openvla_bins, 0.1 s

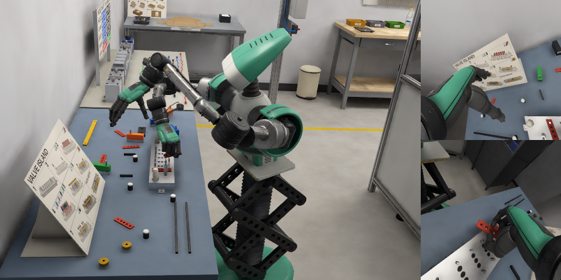R -155 66 1732, -6 90 44, 57 39 -72, 7, tips 17 31 106, 18 62 107, 6 45 63, -10 42 56, -22 41 51. L -277 -76 1476, -7 90 44, 91 -13 41, 96, tips 15 12 123, 21 -106 124, 4 -106 125, -13 -107 122, -28 -104 102. Base. Camera 897, 7 -90 -44

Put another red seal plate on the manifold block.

122 129 125 127 145 136 0 128 128 128 128 128 128 128 128 128 128 128 128 128 128 128 128 128 128 128 128 128 255 128 128 128 128 128 128 128 128 128 128 128 128 128 128 128 128 128 128
